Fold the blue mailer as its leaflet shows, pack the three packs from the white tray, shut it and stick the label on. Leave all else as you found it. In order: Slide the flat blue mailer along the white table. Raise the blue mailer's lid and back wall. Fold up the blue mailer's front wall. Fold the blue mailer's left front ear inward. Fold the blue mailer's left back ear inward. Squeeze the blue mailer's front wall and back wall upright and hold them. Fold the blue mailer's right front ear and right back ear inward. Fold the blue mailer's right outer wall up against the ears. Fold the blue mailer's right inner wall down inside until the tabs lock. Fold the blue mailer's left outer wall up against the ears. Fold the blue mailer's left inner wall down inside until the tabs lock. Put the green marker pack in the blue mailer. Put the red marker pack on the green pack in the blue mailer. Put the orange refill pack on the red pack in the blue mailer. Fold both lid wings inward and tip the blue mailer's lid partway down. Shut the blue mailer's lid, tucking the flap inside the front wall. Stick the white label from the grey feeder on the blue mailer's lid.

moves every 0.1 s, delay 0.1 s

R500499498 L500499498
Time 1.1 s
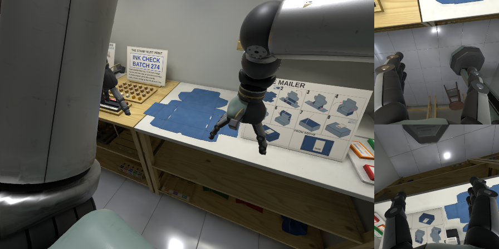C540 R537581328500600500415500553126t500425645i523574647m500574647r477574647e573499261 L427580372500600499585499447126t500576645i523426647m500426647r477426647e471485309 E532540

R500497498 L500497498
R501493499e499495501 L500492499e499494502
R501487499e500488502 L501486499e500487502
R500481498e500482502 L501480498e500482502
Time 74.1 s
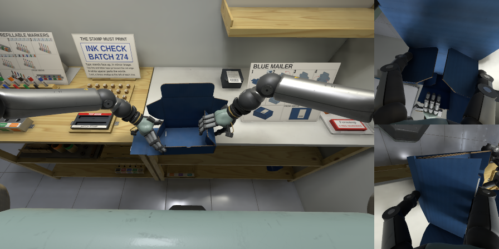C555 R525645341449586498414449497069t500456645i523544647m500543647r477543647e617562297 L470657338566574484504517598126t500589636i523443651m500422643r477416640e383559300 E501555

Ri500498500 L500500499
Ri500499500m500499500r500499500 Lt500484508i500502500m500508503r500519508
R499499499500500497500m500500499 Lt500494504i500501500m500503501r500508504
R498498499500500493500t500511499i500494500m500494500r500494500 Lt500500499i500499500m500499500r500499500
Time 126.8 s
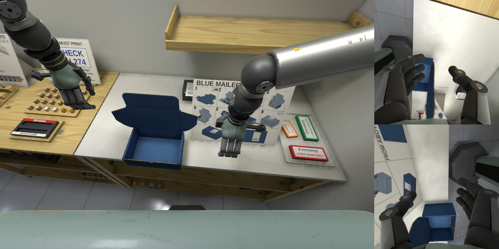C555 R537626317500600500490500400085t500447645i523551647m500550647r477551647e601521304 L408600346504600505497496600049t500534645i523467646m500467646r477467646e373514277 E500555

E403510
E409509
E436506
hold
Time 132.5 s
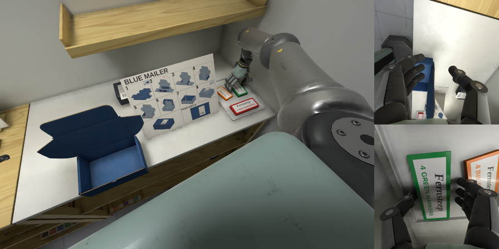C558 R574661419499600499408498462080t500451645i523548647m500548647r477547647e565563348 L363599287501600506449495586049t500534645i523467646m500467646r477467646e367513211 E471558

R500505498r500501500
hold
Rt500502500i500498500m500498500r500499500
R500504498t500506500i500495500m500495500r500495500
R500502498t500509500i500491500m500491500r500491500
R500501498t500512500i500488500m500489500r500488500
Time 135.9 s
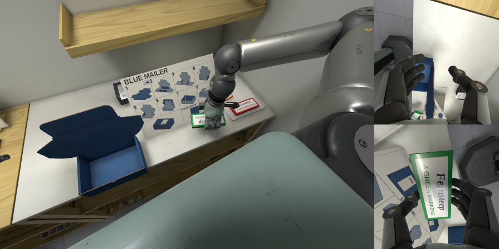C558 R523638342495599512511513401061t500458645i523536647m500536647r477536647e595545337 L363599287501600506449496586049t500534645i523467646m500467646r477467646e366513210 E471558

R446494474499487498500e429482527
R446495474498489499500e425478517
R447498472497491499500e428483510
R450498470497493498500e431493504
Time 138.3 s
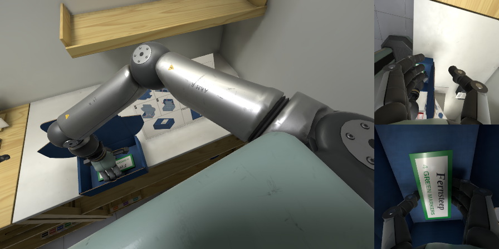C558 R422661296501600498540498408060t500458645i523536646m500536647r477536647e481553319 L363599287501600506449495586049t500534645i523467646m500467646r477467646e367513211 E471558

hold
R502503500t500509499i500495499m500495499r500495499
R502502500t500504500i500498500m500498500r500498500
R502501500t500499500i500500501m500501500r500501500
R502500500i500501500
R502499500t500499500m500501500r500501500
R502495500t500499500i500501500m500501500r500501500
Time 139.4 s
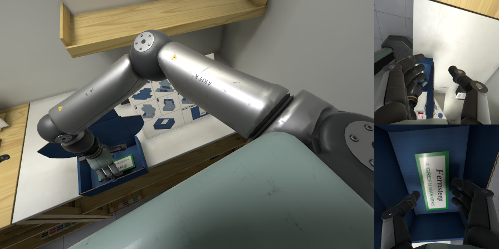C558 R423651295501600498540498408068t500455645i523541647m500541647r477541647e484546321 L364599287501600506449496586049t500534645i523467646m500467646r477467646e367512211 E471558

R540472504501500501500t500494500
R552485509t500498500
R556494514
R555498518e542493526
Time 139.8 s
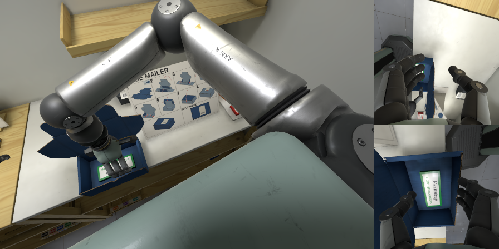C558 R439638297500600500540500408086t500447645i523551647m500551647r477551647e497538333 L364599287501600506449496586049t500534645i523467646m500467646r477467646e367513211 E471558

R553500520e543494523
R552499521501500499500
R551499524502500500500
R549499528503500501500
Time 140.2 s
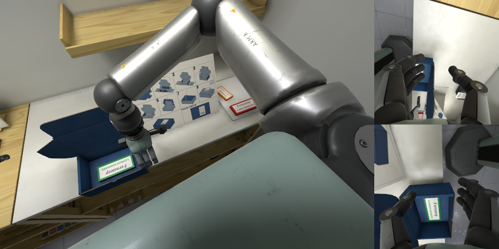C558 R462637306500600500540501408086t500447645i523551647m500551647r477551647e516535343 L363599287501600506449496586049t500534645i523467646m500467646r477467646e367513210 E471558

R547498532503500501500
R547497534504500501500
R546498533504500501500e557495504
R546498533504500501500e560496500
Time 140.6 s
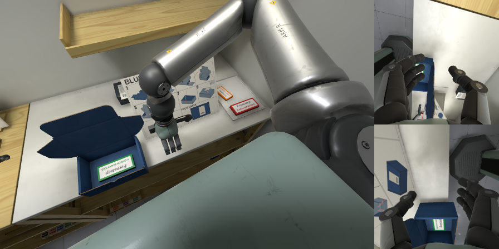C558 R483637319497600505540506409086t500447645i523551647m500551647r477551647e541534349 L363599287501600506449496586049t500534645i523467646m500467646r477467646e367513210 E471558

R547499530504500501500e559501495
R550501526503500501500e562505490
R552502524e565508485
R553503523502500500500e564511480
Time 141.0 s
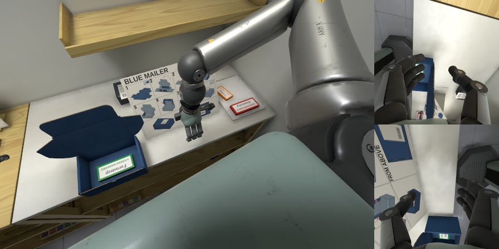C558 R501636332496599510540511409086t500447645i523551647m500551647r477551647e569534347 L363599287501600506449496586049t500534645i523467646m500467646r477467646e367513210 E471558

R552504522e562513474
R552504522502500500500e560515468
R552503522e555517464
R553503521501501500500e551519460
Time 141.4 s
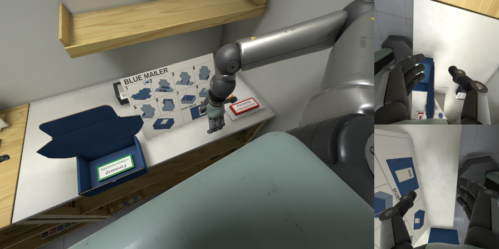C558 R523638342495599511540513409086t500447645i523551647m500551647r477551647e597540335 L363599287501600506449496586049t500534645i523467646m500467646r477467646e366513210 E471558

R553503519500501500500e541519460
R554503517498500498500e534518463
R553502515496500497500e524516470
R555502513494500497500e517513475
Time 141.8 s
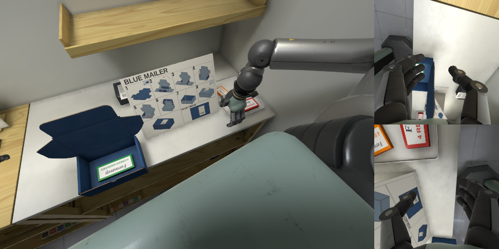C558 R549640352495599511540512409086t500447645i523551647m500551647r477551647e617548317 L363599287501600506449495586049t500534645i523467646m500467646r477467646e366513211 E471558

R555501513493500497500e513507482
R554502512494500496500e508503488
R550502511494500496500e505501494
R544501510495500497500e502499498
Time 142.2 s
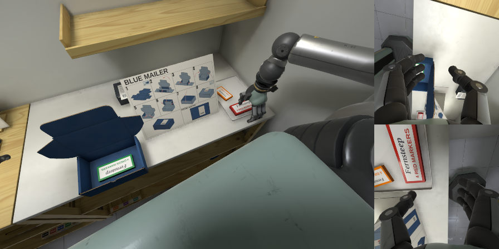C558 R573642357499600501540501408086t500447645i523551647m500551647r477551647e623553307 L363599287501600506449495586049t500534645i523467646m500467646r477467646e366513211 E471558

R533501507496500497500e501496501
R516500503
hold
hold
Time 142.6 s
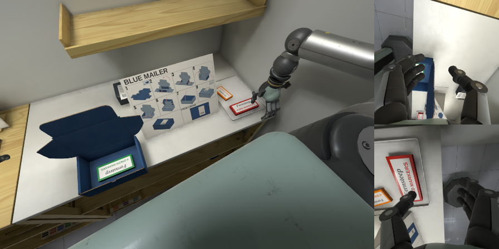C558 R587642360502600495540494408086t500447645i523551647m500551647r477551647e624552306 L363599287501600506449496586049t500534645i523467646m500467646r477467646e366513211 E471558

hold
R500502499t500498500i500502500m500502500r500502500
R500506499t500494500i500506500m500506500r500505500
R500508499t500491500i500509500m500509500r500509500
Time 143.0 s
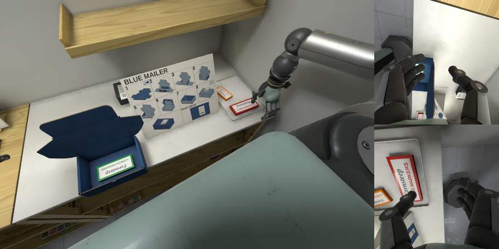C558 R588642361502600495540494409086t500447645i523551647m500551647r477552647e624552307 L363599287501600506449496586049t500534645i523467646m500467646r477467646e366513211 E471558

R500507499t500488500i500511500m500511500r500511500
R500507499t500487500i500511500m500511500r500512500
R500507499t500488500i500511499m500511499r500511499
R500507499t500488500i500511500m500510500r500510500
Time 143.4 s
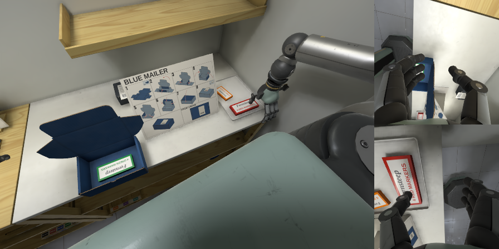C558 R588646361502600495540494409110t500436645i523563647m500563647r477563647e623552307 L363599287501600506449496586049t500534645i523467646m500467646r477467646e366513211 E471558

R500507499t500491499i500511497m500511497r500511497
R499507499t500489496i500511496m500511496r500511496
R499507499t500490495i500509495m500509495r500509495
R500507499
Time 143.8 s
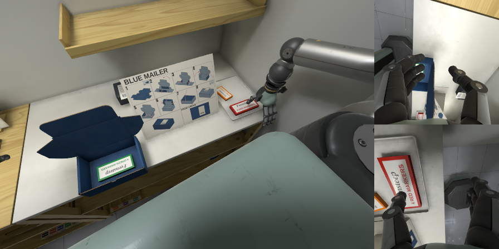C558 R588650361502600495540494408126t500424644i523576645m500576645r477577645e623552308 L363599287501600506449496586049t500534645i523467646m500467646r477467646e366513211 E471558

R500507499
R500507499m500502499
R500507499
R500510499
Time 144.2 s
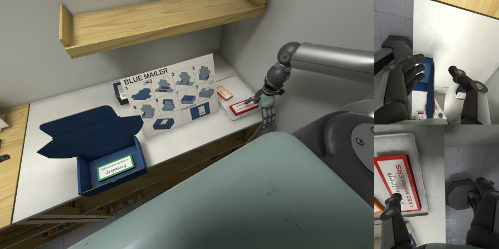C558 R587653361502600495540494409126t500416640i523583641m500582641r477582642e622552309 L363599287501600506449496586049t500534645i523467646m500467646r477467646e366513211 E471558

R500511499
R500507499
hold
hold
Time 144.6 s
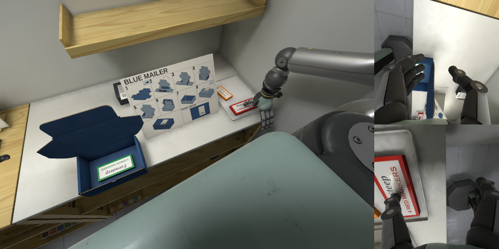C558 R588658361502600495540494408126t500416640i523583641m500583641r477583641e621552311 L363599287501600506449496586049t500534645i523467646m500467646r477467646e366513211 E471558

hold
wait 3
R500499500
hold
hold
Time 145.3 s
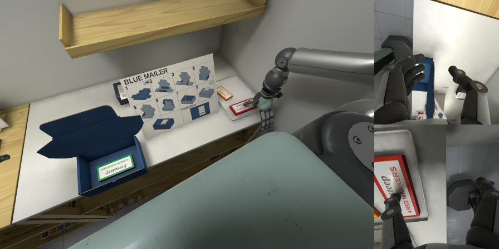C558 R588658361502600495540494408126t500415640i523583641m500583641r477583641e621552311 L363599287501600506449496586049t500534645i523467646m500467646r477467646e366513211 E471558

hold
R500501499
R500503499
R500504498
R500499499
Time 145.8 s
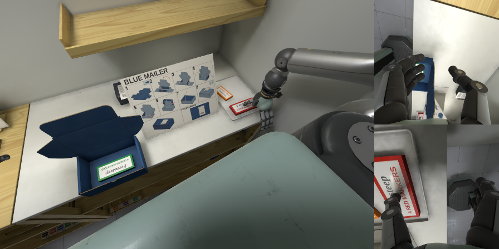C558 R587658361502600495540495408126t500415640i523583641m500583641r477583641e621552311 L363599287501600506449495586049t500534645i523467646m500467646r477467646e366513211 E471558

Rt500501500
R500499499
hold
hold
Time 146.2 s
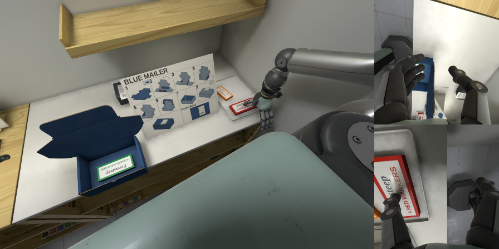C558 R587658361502600495540495408126t500415639i523583641m500583641r477583641e621552311 L363599287501600506449496586049t500534645i523467646m500467646r477467646e366513211 E471558

hold
R498500503
R496501508
R495501510t500501501
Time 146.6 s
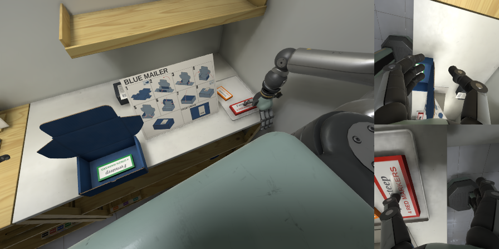C558 R587658362502600495540495408126t500415639i523583641m500583641r477583641e621552312 L363599287501600506449495586049t500534645i523467646m500467646r477467646e366513211 E471558

R496500509
R498500506
R499500502
hold
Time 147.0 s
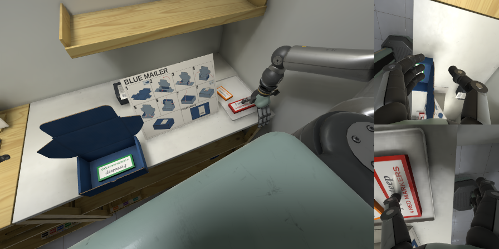C558 R586658366502600495540495408126t500416640i523583641m500583641r477583641e619552315 L363599287501600506449496586049t500534645i523467646m500467646r477467646e366513211 E471558

hold
R501491498499499499500t500501501i500499501m500499501r500499501
R500482498t500504503i500496503m500495503r500495503
R497479504t500508505i500492505m500492505r500492505
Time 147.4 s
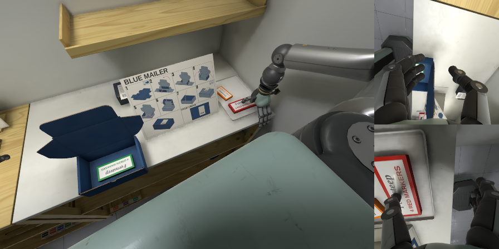C558 R586656365503600495541494409126t500416640i523583642m500583641r477582642e619552314 L363599287501600506449496586049t500534645i523467646m500467646r477467646e366513211 E471558

R495482510t500511504i500489504m500490504r500489504
R492488517500500501500t500512503i500488503m500489503r500489503
R490494522501500501500i500489501m500489501r500489501
R489498524502500500500t500503500i500490500m500490500r500490500
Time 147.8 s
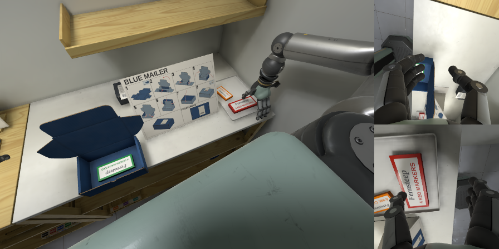C558 R584650370502600495541494409126t500426645i523572646m500572646r477571646e617551317 L363599287501600506449495586049t500534645i523467646m500467646r477467646e366513211 E471558

R488499523502500500500i500490500m500491500r500490500
R489499522t500502500i500490500m500490500r500490500
R490499521501500501500t500506500i500490500m500490500r500490500
R494499513t500509500i500495500m500494500r500495500
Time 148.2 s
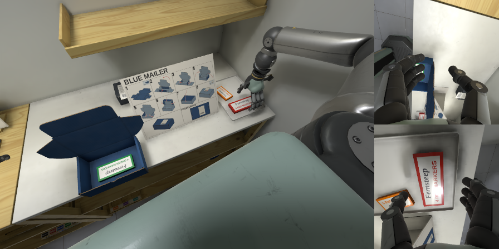C558 R579649381502600497541496409113t500430645i523559646m500560646r477559647e610550324 L363599287501600506449496586049t500534645i523467646m500467646r477467646e366513210 E471558

R498499503501500500500t500511500i500495500m500495500r500496500
R500499499t500511500
Rt500504500i500498500r500499500
Rt500503500i500496500m500496500r500496500
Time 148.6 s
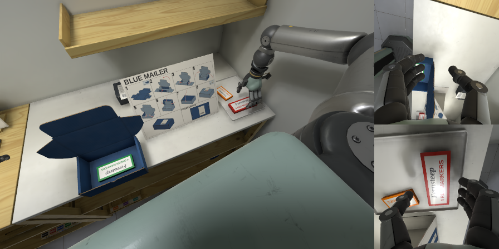C558 R577650384501600498541497409093t500442645i523552646m500552646r477552647e608550327 L363599287501600506449495586049t500534645i523467646m500467646r477467646e366513210 E471558

Rt500501500i500499500m500499500r500499500
R500502498t500504500
R503515497501501500500t500504500i500500501m500499500r500499500
R505525496t500504500i500501500m500501500r500501500
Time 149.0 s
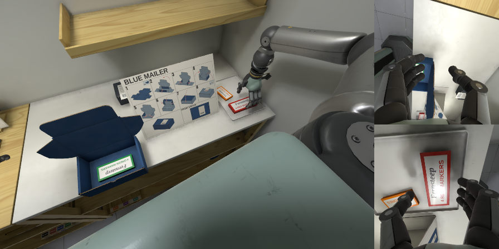C558 R577651384501600498540498409089t500444645i523550646m500551646r477551647e608550327 L363599287501600506449496586049t500534645i523467646m500467646r477467646e366513210 E471558

R504523496e496504504
R501516498e494501506
R499511500
R500510498
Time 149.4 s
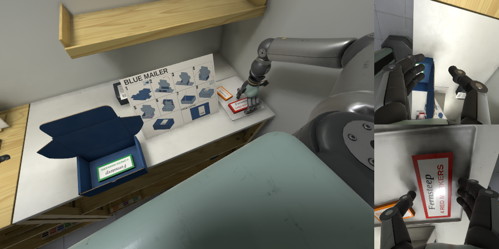C558 R578660383501600498540498408087t500446645i523551647m500551646r477551647e607552328 L363599287501600506449495586049t500534645i523467646m500467646r477467646e366513210 E471558

R500506498
hold
R501504498499500500500
hold
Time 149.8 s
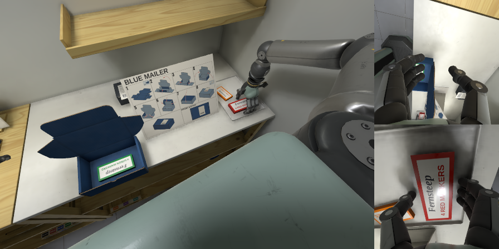C558 R578662384501600499540499408087t500447645i523551647m500551646r477551646e607553329 L363599287501600506449495586049t500534645i523467646m500467646r477467646e366513211 E471558

Rt500502500i500498500m500497500r500497500
R500503498t500505500i500494500m500494500r500494500
R500502498t500509500i500491500m500490500r500490500
R501501498t500512500i500488500m500488500r500488500
R501500498i500487500m500487500r500487500
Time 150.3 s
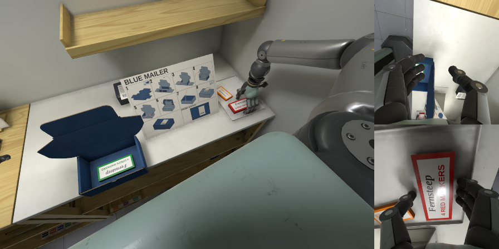C558 R578662384501600499539499408084t500447645i523549646m500549646r477549646e607553328 L363599287501600506449495586049t500534645i523467646m500467646r477467646e366513211 E471558

Rt500510500i500495500m500495500r500495500
R501500497t500508500i500495500m500495500r500495500
Rt500499500i500500501m500500501r500500501
Rt500499500i500497500m500497500r500497500
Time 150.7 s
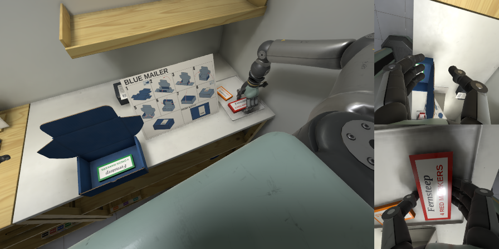C558 R578662384500600499540499408064t500456645i523538646m500538646r477538646e607552328 L363599287501600506449496586049t500534645i523467646m500467646r477467646e366513210 E471558

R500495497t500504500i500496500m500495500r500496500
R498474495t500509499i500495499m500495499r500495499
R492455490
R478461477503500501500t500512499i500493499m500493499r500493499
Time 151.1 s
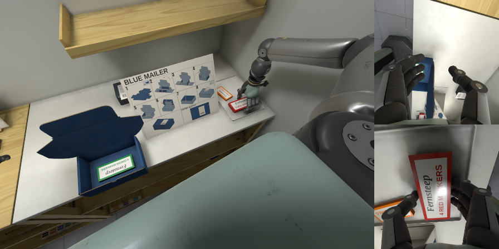C558 R578660383501600498540498408063t500455645i523536647m500536647r477536647e608551326 L363599287501600506449496586049t500534645i523467646m500467646r477467646e366513210 E471558

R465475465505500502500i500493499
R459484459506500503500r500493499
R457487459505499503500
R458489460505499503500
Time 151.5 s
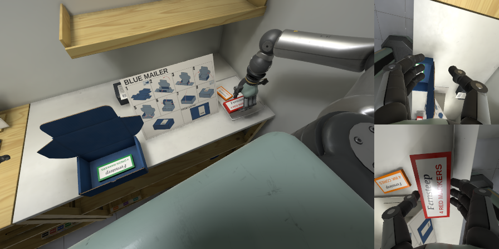C558 R565645370498600505540506408061t500456645i523535646m500535646r477535646e615550319 L363599287501600506449495586049t500534645i523467646m500467646r477467646e366513211 E471558

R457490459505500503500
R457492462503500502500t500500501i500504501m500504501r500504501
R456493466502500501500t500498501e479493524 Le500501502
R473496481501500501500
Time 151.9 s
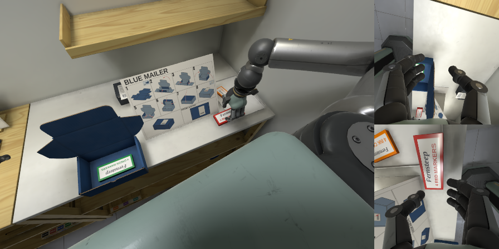C558 R546641353495599513540514409046t500466644i523530646m500530646r477530645e614550320 L363599287501600506449496586049t500534645i523467646m500467646r477467646e366513211 E471558

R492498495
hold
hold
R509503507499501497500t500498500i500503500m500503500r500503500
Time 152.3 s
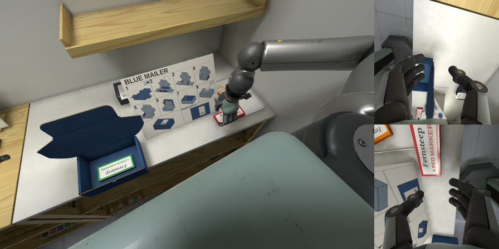C558 R539640349494599514540515409052t500464645i523534647m500534647r477534646e611548324 L363599287501600506449496586049t500534645i523467646m500467646r477467646e366513210 E471558

R516506515498502493500t500494500i500507500m500506500r500507500
R519507518497502492500t500491500i500510500m500509500r500510500
R519507518497501492500t500488500i500511500m500511500r500511500
R520507517497501492500t500488500i500511500m500512500r500511500
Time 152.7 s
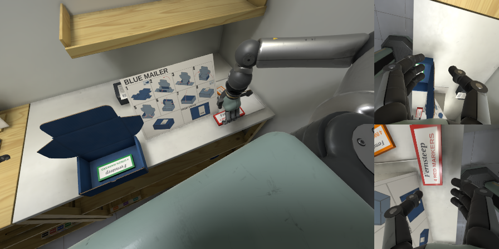C558 R544642354502599511539509408061t500460645i523539647m500539647r477539646e608548327 L363599287501600506449496586049t500534645i523467646m500467646r477467646e366513211 E471558

R519507517497502492500i500508500r500508500
R519507517498502492500t500494500
R518506516498502493500
R511503510499501495500
